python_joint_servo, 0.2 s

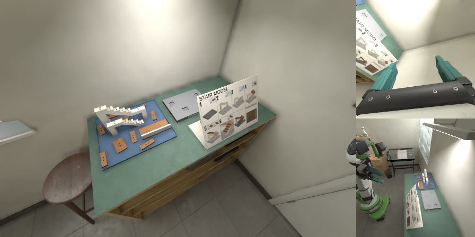R joints 65 62 -10 132 62 -112 119, 713 -326 625, 92 -7 -38, 36 -22 91, 94. Torso joints 568. Base. Head -18 49. Camera 516 170 627, 63 -21 -75, -31 -95 0
arm.servo_j([1.139, 1.084, -0.179, 2.305, 1.075, -1.949, 2.071])
arm.gripper.move(0.094)
torso.move(0.568)
base.move(0.000, 0.000, 0.000)
head.move(-0.320, 0.851)

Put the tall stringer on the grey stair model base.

arm.servo_j([1.204, 1.092, -0.257, 2.336, 1.350, -1.952, 2.175])
torso.move(0.567)
